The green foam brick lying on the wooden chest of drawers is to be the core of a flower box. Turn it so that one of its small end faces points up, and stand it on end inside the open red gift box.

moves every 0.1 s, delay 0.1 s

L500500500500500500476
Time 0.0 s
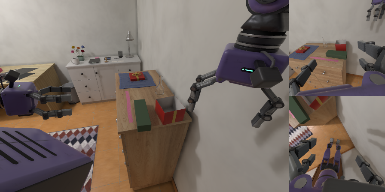C535 R550557309500600500584500446128e584464238 L431568344585527545549491413128e372578236

L505503501500502501500
L512509502501505502500
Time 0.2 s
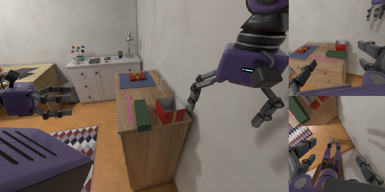C535 R550557309500600500584500446128e584464238 L431568344585528545549491413128e372578236

L520515503501509503500
L527520503501513505500
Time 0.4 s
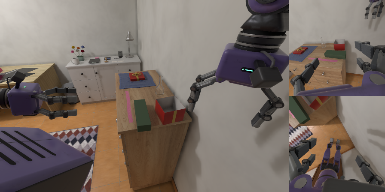C535 R550557309500600500584500446127e584464238 L436572345588529538542493410104e371579241

L533521503503515507500
L535522503504516508500
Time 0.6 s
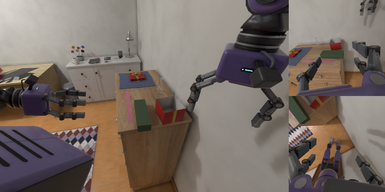C535 R550557309500600500584500446128e584464238 L441575345589532531534495406104e371579245

L535521501504516508500
L535519500504516508500
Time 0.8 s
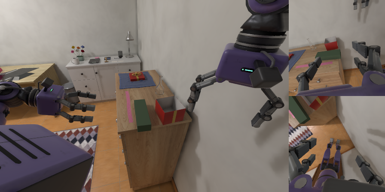C535 R550557309500600500584500446128e584464238 L449580346591537521522500403104e371579252

L533517500505515508500
L532516500506515509500
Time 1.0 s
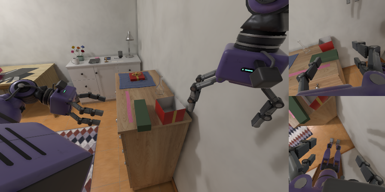C535 R550557309500600500584500446128e584464238 L457584346590541511510505401104e371579261

L530516499506515509500
L529515499506515509500e503487535
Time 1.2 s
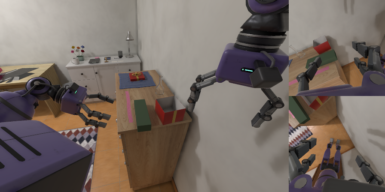C535 R550557309500600500584500446128e584464238 L464588346588547502497510401104e372578269

L527514500507514509500e505484536
L526513500508514509500
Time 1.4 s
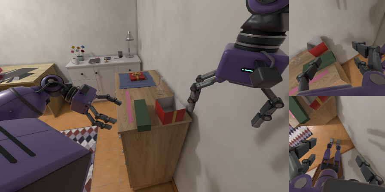C535 R550558309500600500584500446128e584464238 L472592346583555493482515403104e374573281

L525512499508514509500
L523512500509514509500
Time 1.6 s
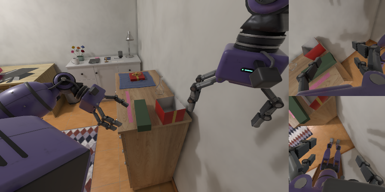C535 R550558309500600500584500446127e584464238 L478595346578561488470520407104e376570289

L521511501509513509500
L520510501509512509500
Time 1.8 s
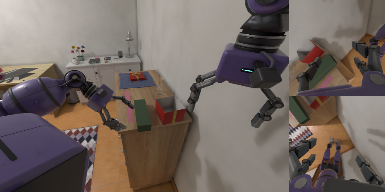C535 R550558309500600500584500446128e584464238 L481597346574566485461523411104e377568293

L519510501510512510500
L518509502510512510500
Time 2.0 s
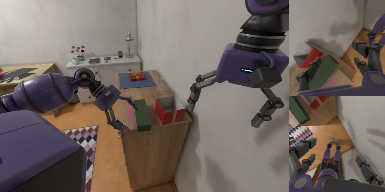C535 R550558309500600500584500446128e584464238 L486600346567572483451526417104e380564300

L516509504510512510500
L514508504510512510500
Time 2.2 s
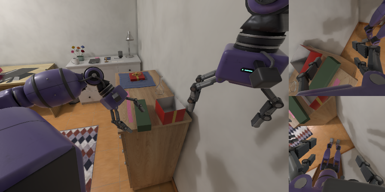C535 R550558309500600500584500446128e584464238 L490602346560578483441528424104e383559307

L513507505511511510500
L512507506511510510500
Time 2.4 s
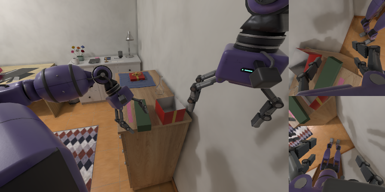C535 R550558309500600500584500446128e584464238 L493604347552584484432529432104e387555313

L511507507511510510500
L510506508511510510500
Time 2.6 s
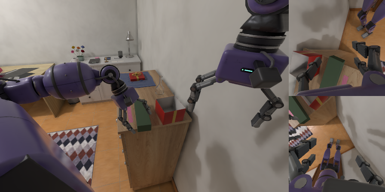C535 R550558309500600500584500446128e584464238 L496606349544589488425529440104e392553319

L508505509512510510500
L507504509512509510500
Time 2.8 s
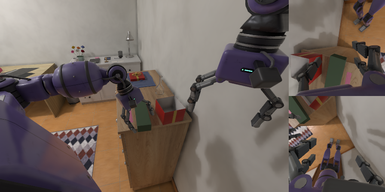C535 R550558309500600500584500446128e584464238 L498607351535593493418527449104e396554323

L506503509512509511500
L505502511512509511500
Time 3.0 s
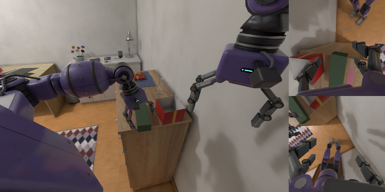C535 R550558309500600500584500446128e584464238 L499608353525597501411524460104e403556329

L504502512512508511500
L503501513513507511500
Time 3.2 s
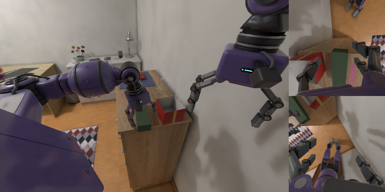C535 R550558309500600500584500446128e584464238 L500608356519598507408520466104e406557331

L501500513513507511500
L500499513513507511500
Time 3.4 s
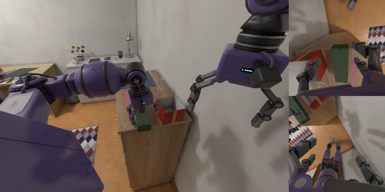C535 R550558309500600500584500446128e584464238 L501608359511598516405515473104e410558334

L499498513513506511500
L498497513512504510500
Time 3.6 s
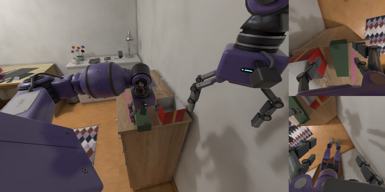C535 R550558309500600500584500446128e584464238 L501608362504597525403510480104e414558336

L499497511509503508500
L499497507507503506500
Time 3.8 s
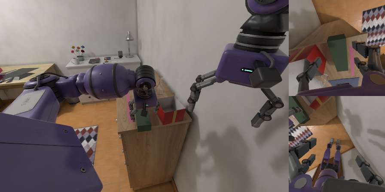C535 R550558309500600500584500446128e584464238 L500607364498594533401504483104e417558338

L498498504505501504500
L499499502
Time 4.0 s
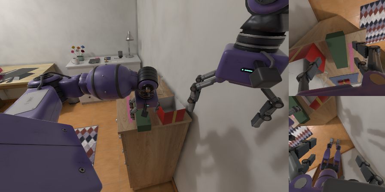C535 R550558309500600500584500446128e584464238 L500607366494592539401500485104e419558339

L500500501500500500500
hold
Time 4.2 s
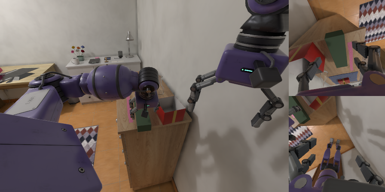C535 R550558309500600500584500446128e584464238 L500607366494592539401500485104e420558339

hold
hold
L499508503
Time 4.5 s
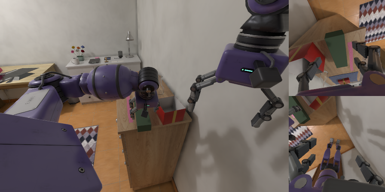C535 R550558309500600500584500446128e584464238 L500607366494592539401500485104e420558339

L497517506
L497524510
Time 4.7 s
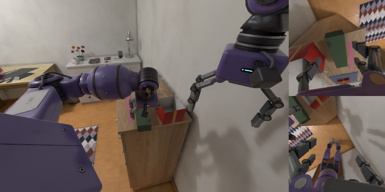C535 R550558309500600500584500446128e584464238 L499609367494592538401500485104e419559339

L497528512
L498528511
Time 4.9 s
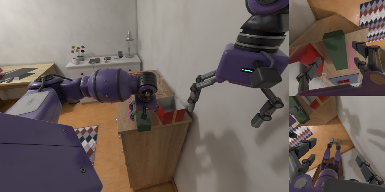C535 R550558309500600500584500446128e584464238 L499615370494592538401500485104e418562338

L498524510
L499519508
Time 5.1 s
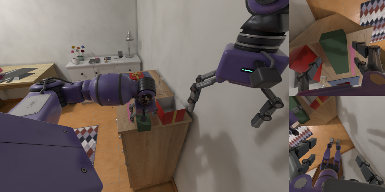C535 R550558309500600500584500446128e584464238 L498620371494592538401500485104e418563337

L499514506
L499511504
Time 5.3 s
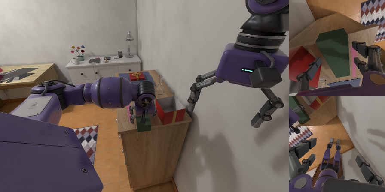C535 R550558309500600500584500446128e584464238 L498624373494592538401500485104e419565337

L500507502
L500503501
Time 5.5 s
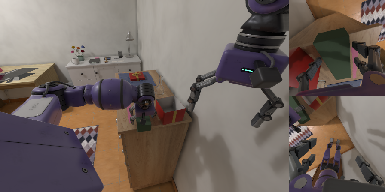C535 R550558309500600500584500446128e584464238 L498627374494592538401500485104e419566337

hold
hold
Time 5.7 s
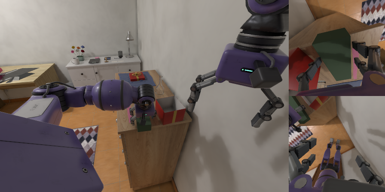C535 R550558309500600500584500446128e584464238 L498628375494592539401500485104e419566337

L500500500500500500460
L500500500500500500460
L500500500500500500460
hold
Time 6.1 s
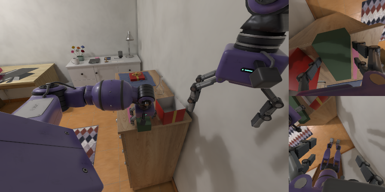C535 R550558309500600500584500446128e584464238 L498628375494592539401500485104e419566337

L500500500500500500460
L500500500500500500460
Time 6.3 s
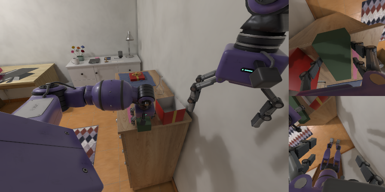C535 R550558309500600500584500446128e584464238 L498628375494592539401500485090e418566337

L500500500500500500464
hold
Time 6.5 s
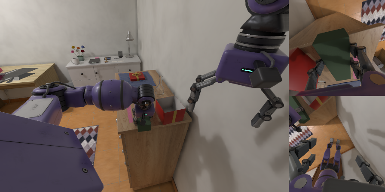C535 R550558309500600500584500446128e584464238 L498628375494592539401500485070e419566337

hold
hold
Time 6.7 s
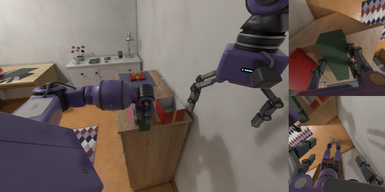C535 R550558309500600500584500446128e584464238 L498628375494592539401500485057e419566337

hold
hold
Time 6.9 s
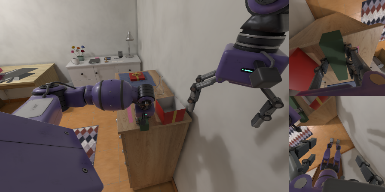C535 R550558309500600500584500446127e584464238 L498627375494592539401500485046e419566337

hold
L500493500
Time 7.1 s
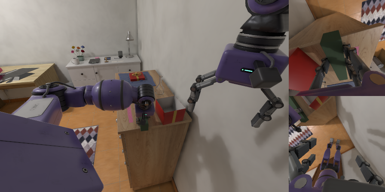C535 R550558309500600500584500446128e584464238 L498627375494592539401500485043e419566337

L501483501500500500495
L502471501499499499500
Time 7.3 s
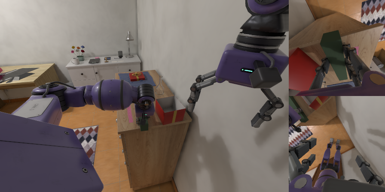C535 R550558309500600500584500446127e584464238 L498626374494592538401500485042e418565337

L503463501498498498500
L505458502496495494500
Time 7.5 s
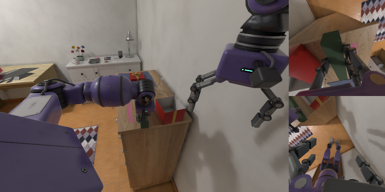C535 R550558309500600500584500446127e584464238 L498618375495593538401501484042e418560338

L507459502494491490500
L507465502493489488500e497491500
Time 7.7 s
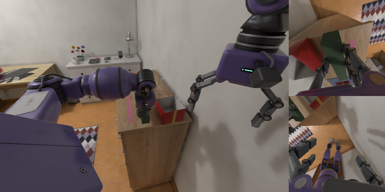C535 R550558309500600500584500446128e584464238 L499611375497594535402504481042e418558338

L507471502492489488500
L507475503492489488500
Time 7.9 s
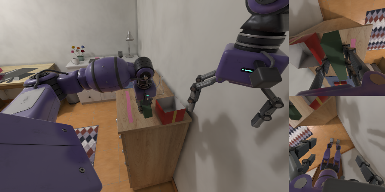C535 R550558309500600500584500446127e584464238 L501601375505596528406514470041e417556338

L508476503493489488500
L509477502493489488500
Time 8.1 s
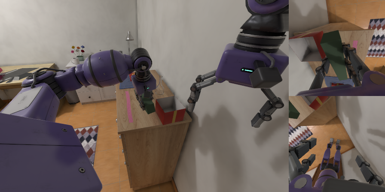C535 R550558309500600500584500446128e584464238 L502597376510597524409518463041e417555338

L509478503492489487500
L510479504492489487500
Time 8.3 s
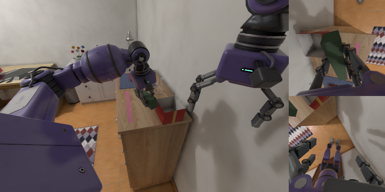C535 R550558309500600500584500446127e584464238 L504592376517597520414524454042e417554338

L510480504492489488500
L511480503493489488500
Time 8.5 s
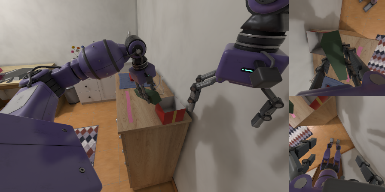C535 R550558309500600500584500446127e584464238 L507587377525596515421529446042e416554338

L511481503493489488500
L511483504493490488500
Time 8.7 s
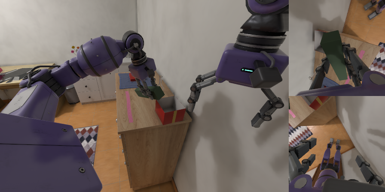C535 R550558309500600500584500446127e584464238 L509582378533594512429533437042e417554338

L512484504492490487500
L512485504492489487500
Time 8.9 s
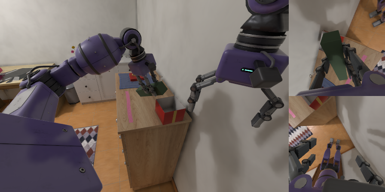C535 R550558309500600500584500446128e584464238 L511578379540591510438535430042e417554338

L512486504493489488500
L512486504493489488500
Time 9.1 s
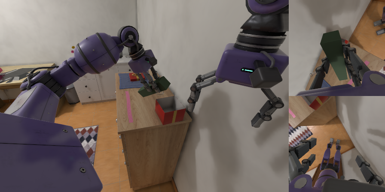C535 R550558309500600500584500446127e584464238 L514575379549587508448536423042e417555338

L512487504492489487500
L511488504492489487500
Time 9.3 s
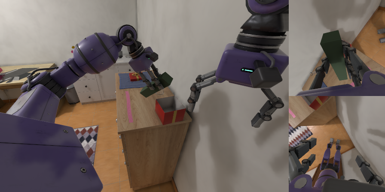C535 R550558309500600500584500446128e584464238 L517572380556583507458536417042e416556338

L511490504492489488500
L512491504493489488500
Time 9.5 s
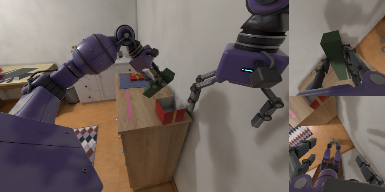C535 R550558309500600500584500446128e584464238 L519569381563577507469534411042e416558337

L512491504493489488500e500515497
L511492504493489487500e500516497
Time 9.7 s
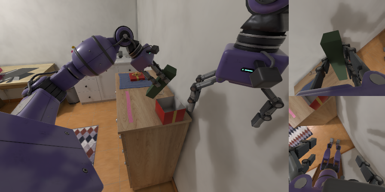C535 R550558309500600500584500446128e584464238 L522567382569572509480531407042e416560336

L511494504492489487500
L511495504492489488500
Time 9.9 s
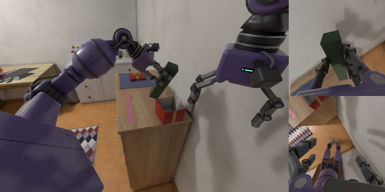C535 R550557308500600500584500446127e584464238 L525564383576563512494525403042e415565335

L511494504493489488500
L511497504493489487500
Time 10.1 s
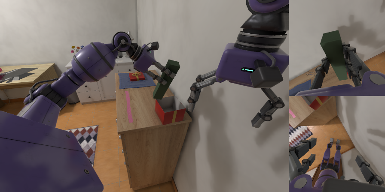C535 R550557308500600500584500446128e584464238 L527563384580559514502521402042e415567335

L510498504492489487500
L509499503493490489500
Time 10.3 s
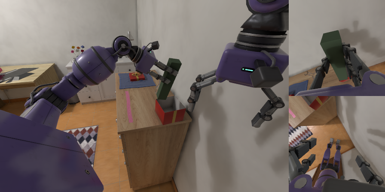C535 R550557308500600500584500446127e584464238 L529563385584551518512514402042e415570334

L509500503494492490500
L510502503495494492500
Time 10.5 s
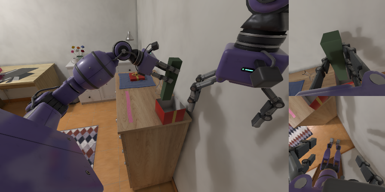C535 R550557308500600500584500446128e584464238 L531562386587545522521507402042e415573332

L510504503497495495500
L506503502
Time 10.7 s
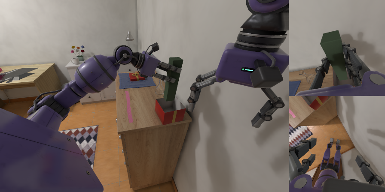C535 R550557308500600500584500446128e584464238 L534563386588540524526501403042e416576332

hold
L499500500500500500500
